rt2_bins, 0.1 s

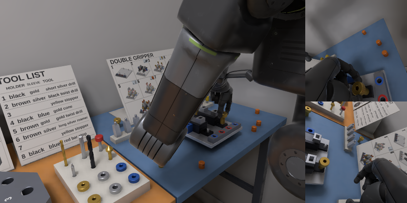R 535 -137 152, 0 0 -100, 25 97 0, 21, tips 15 22 124, 15 73 125, 6 44 74, -10 40 66, -22 39 60. L 342 -89 96, 1 0 -100, -53 85 -1, 9, tips 9 -31 124, 23 -65 126, 7 -44 70, -10 -42 62, -22 -41 56. Base. Camera -187 456 425, 84 -42 -36, -46 -88 -4

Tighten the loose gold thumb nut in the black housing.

0 128 128 128 128 128 128 199 128 128 128 128 128 128 128 128 128 128 128 128 128 128 128 128 128 128 128 128 128 255 128 128 128 128 128 128 128 128 128 128 128 128 128 128 128 128 128 128
